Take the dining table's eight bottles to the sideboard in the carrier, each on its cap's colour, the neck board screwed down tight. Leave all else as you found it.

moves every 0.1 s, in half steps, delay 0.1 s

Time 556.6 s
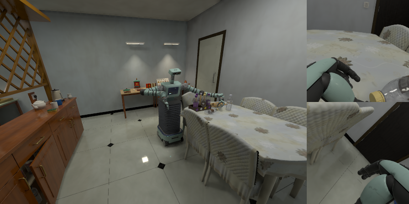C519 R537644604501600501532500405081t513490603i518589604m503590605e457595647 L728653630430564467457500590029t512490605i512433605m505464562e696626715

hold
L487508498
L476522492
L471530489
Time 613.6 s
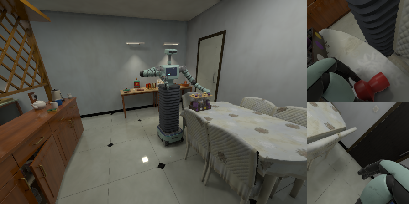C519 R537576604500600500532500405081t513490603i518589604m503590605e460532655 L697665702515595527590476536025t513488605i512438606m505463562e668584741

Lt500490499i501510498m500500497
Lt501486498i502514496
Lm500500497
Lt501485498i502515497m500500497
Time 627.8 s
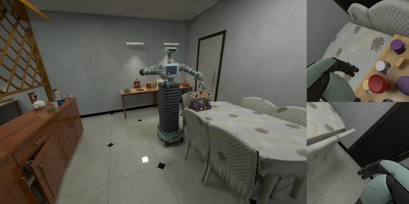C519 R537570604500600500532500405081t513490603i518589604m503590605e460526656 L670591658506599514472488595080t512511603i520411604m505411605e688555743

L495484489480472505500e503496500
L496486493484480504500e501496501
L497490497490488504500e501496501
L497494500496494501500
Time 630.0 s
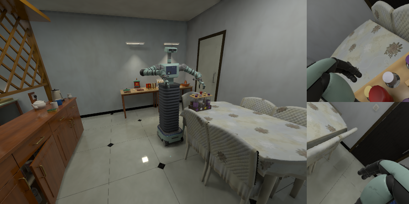C519 R541574606507599509530506405081t513490603i518589604m503590605e462529654 L668592655500600500452500588054t513494604i520428605m505427605e688555744

R642604558586542445500e581574469
R665606572600554446500e601582473
R678596579606562452500e616586483
R674586578606568463500e623582496
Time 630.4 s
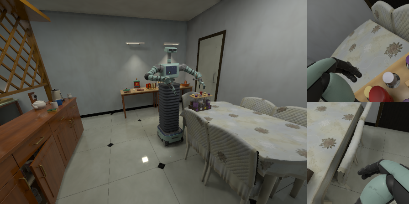C519 R572596619551566555513557419081t513490603i518589604m503590605e480544647 L668592655500600500452500588054t513494604i520428605m505427605e688555744

R657576572598568475500e620568507
R633566561584562486500e610554517
R604554548567552494500e593540519
R571540534547538500500e569526517
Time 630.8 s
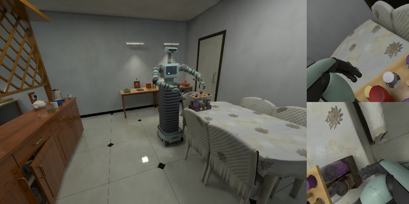C519 R608612634587510549502597477081t513490603i518589604m503590605e506559649 L669592655500600500452500588054t513494604i520428605m505427605e688555744

R539524518527524502500e541514511
R513506507e515504505
R500498503501502499500e504500502
Re501500501
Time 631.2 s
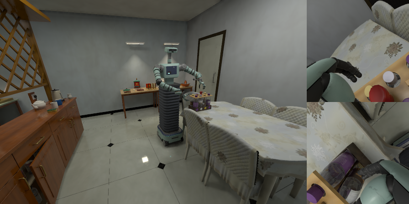C519 R619618639595500532499600500081t513490603i518589604m503590605e515563651 L669592655500600500452500588054t513494604i520428605m505427605e688555744

hold
R497498500t500502501i500498501m500497500
R496504501t500508501i500492501m500492500
R494512503500502500500t500511501i500489501m500488500
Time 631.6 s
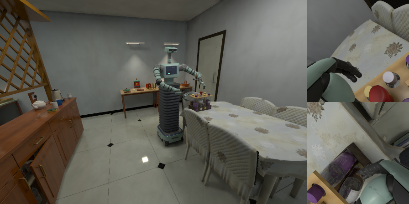C519 R619618638595500532500600500081t513490603i518589604m503589605e516563652 L669592655500600500452500588054t513494604i520428605m505427605e688555744

Rt500512500i500488500m500488500
R497500503t500512500i500489500m500488500
Rt500512500i500489500m500488500
Rt500514500i500488500m500488500
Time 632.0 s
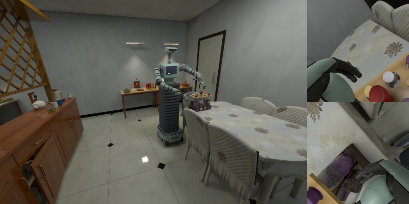C519 R619620639595500532500600500055t513505604i518573605m503573605e516564653 L669592655500600500452500588054t513494604i520428605m505427605e688555744

Rt500513500i500489500m500488500
Rt500505500i500498500m500499500
R497496503t501518496i500489497m500494498
R496494501t500501500i500496500m500496500
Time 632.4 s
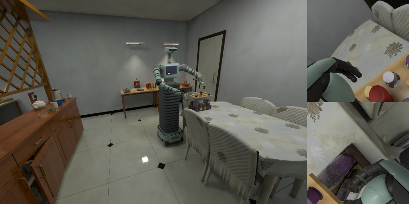C519 R619620639595500532500600500032t513517605i518562606m504562605e516564653 L669592655500600500452500588054t513494604i520428605m505427605e688555744

R496494501t500508498i500493499m500495499
Rt502518493i499486496m500492498
Rt500496501i500502501m500500501
Rm500502501
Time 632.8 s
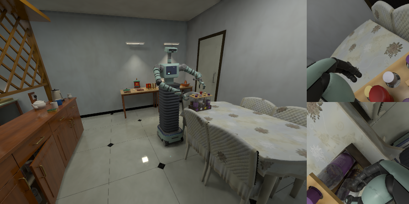C519 R619619639595500532500600500014t513529602i517553604m504557604e515564652 L669592655500600500452500588054t513494604i520428605m505427605e688555744

R506496503t499487504
R518498507
R532498511500498500500i500501500
R544498514
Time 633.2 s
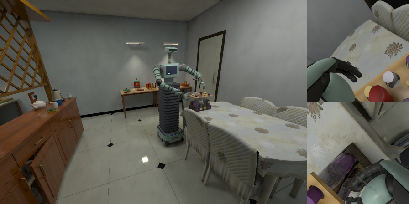C519 R621620639595500532500600500025t513521605i518558606m503559605e517564653 L669592655500600500452500588054t513494604i520428605m505427605e688555744

R548498518
R543498517
R535496514
R528496512
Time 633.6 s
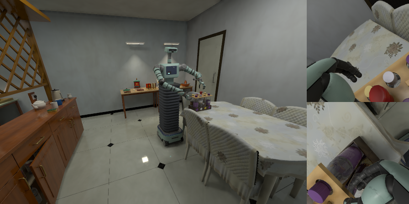C519 R631620642595500533500600500026t513520605i518559606m503559605e527565655 L669592655500600500452500588054t513494604i520428605m505427605e688555744

R517496509
hold
R499496501
hold
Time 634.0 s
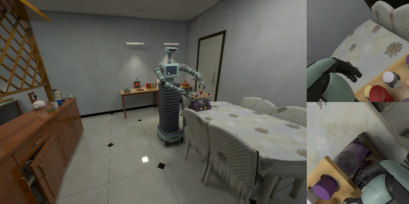C519 R635620644595500533500600500026t513520605i518559606m503559605e532564657 L669592655500600500452500588054t513494604i520428605m505427605e688555744

Rt500506500i500494500m500495500
hold
Rt500506500i500493500m500495500
Rt500505500i500493500m500495500
Rt500505500i500493500m500495500
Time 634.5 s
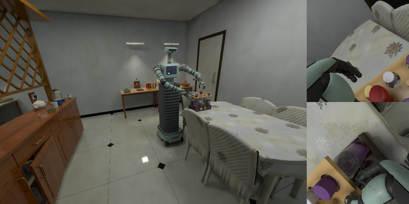C519 R636620644595500532500600500016t513526605i518553606m504554605e532564657 L669592655500600500452500588054t513494604i520428605m505427605e688555744

Rt500505500i500493500m500495500
Rt500505500i500493499m500495500
Rt500501500i500498499m500495500
Rm500495500
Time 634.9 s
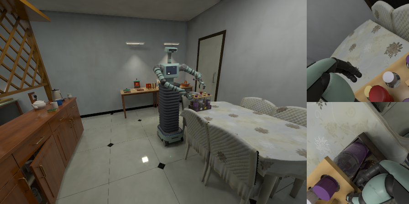C519 R635620644595500532500600500006t513529605i518547607m504548605e532564657 L669592655500600500452500588054t513494604i520428605m505427605e688555744

Rt500508498i500493498m500499499
Rt501519493i499487495m500497497
Rt503528488i498481492m500493496
Rt503529486i498480491m501491496
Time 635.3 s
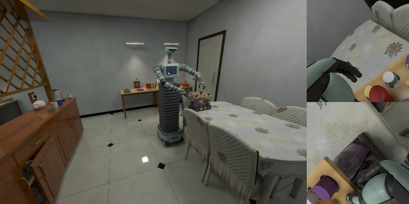C519 R636620644595500532500600500004t513530605i518546606m503547605e532564657 L669592655500600500452500588054t513494604i520428605m505427605e688555744

Ri498480490
Ri498480490
Rm500492495
Rt504528486
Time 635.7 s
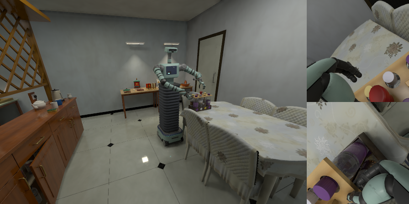C519 R635620644595500532500600500002t512531605i517545606m504547605e532564657 L669592655500600500452500588054t513494604i520428605m505427605e688555744

L497498500500496500500t500498500i500501500m500501500
L497502500499488501500t500493500i500503500m500503500
L497508503499478499500t500498500i500501500m500501500
L497510503499470499500i500501500m500501500
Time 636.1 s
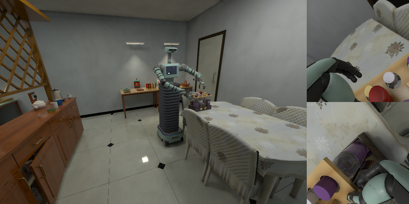C519 R636620644595500532500600500002t512531605i518545606m504547605e532564657 L669592655499600500449500586051t513492604i520429605m505428605e687556743

L496512501500464500500t500502500
L494512500500462500500
L496512498500464500500
L497514500500464500500
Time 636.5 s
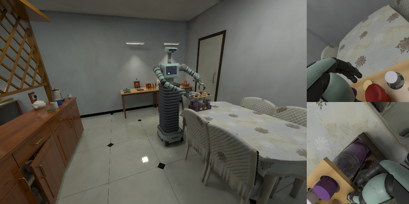C519 R635620644595500532500600500002t512531605i518545606m504547605e532564657 L668596655499600499426500567050t513492604i520429605m505429605e682563738

L496516501501466499500
L496522501501472499500
L496526501499480499500
L497528503
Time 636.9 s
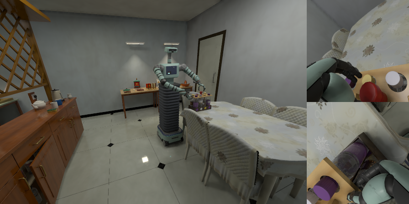C519 R635620644595500532500600500002t512531605i518545606m504547605e532564657 L668601655499600500412500548050t513492604i520429605m505429605e676569735

L497522503500498500500
L499510501
L499500501
Rt505527486m500492496
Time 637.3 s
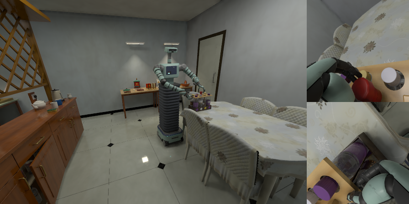C519 R636620644595500532500600500002t512531605i518545606m504547605e532564657 L668606655499600500411500546050t513492604i520429605m505429605e675570735

hold
hold
hold
L496496501
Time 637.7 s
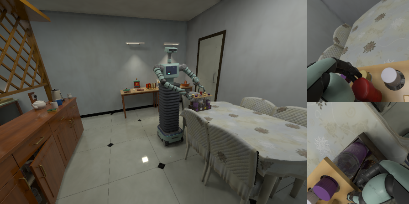C519 R636620644595500532500600500002t513531604i518545606m504547605e532564657 L668606655500600500411500546050t513492604i520429605m505429605e676570735

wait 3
Lt500495500i500505500m500505500
hold
Lt500495500i500505500m500505500
Lt500496500i500505500m500505500
Lt500496500i500505500m500505500
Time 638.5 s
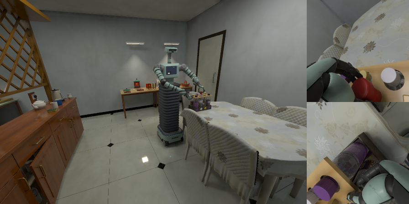C519 R636620644595500532500600500002t513531604i518545606m504547605e532564657 L668606655500600500411500546041t513487604i520434605m505433605e675570735

Lt500496500i500505500m500505500
Lt500498500i500501500m500501500
Lt501490498i499504499m500504498
Lt501483496i499508498m500507497
Lt501481496i499509498m500508497
L497496503500522500500t501481496i499510498m500510498
L497496503500562500500e553448532
